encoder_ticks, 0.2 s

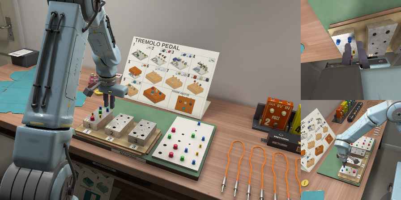R joints -14 29 1 108 -13 49 4, 523 130 960, 1 1 -100, -1 -100 -1, 15. Torso joints 520. Base. Camera -200 -325 1441, 82 32 -47, 39 -92 6
1884,2383,2065,3280,1896,2601,2091,15,520,0,0,2048

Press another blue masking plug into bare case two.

1935,2354,2064,3305,1896,2607,2036,15,520,0,0,2048
